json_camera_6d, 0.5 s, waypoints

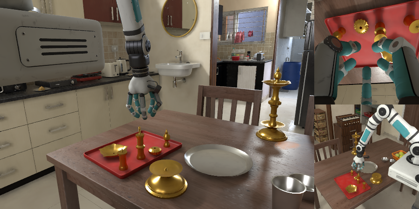R -46 32 857, 8 92 38, -95 -5 31, 42, tips 0 -30 146, 27 -9 146, 17 23 146, -17 23 146, -27 -9 146. Base. Camera 430, -3 -97 -25
{"arm": {"position": [-0.046, 0.032, 0.857], "rotation": [-0.303, 0.381, -0.874, -0.950, -0.045, 0.309], "gripper": 0.042, "thumb": [0.000, -0.030, 0.146], "index": [0.027, -0.009, 0.146], "middle": [0.017, 0.023, 0.146], "ring": [-0.017, 0.023, 0.146], "little": [-0.027, -0.009, 0.146]}, "base": [0.000, 0.000, 0.000]}

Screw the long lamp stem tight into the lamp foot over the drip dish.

{"arm": {"position": [-0.069, 0.061, 0.852], "rotation": [-0.224, 0.247, -0.943, -0.974, -0.026, 0.225], "gripper": 0.045, "thumb": [0.000, -0.031, 0.146], "index": [0.029, -0.010, 0.146], "middle": [0.018, 0.025, 0.146], "ring": [-0.018, 0.025, 0.146], "little": [-0.030, -0.010, 0.146]}, "base": [0.000, 0.000, 0.000]}
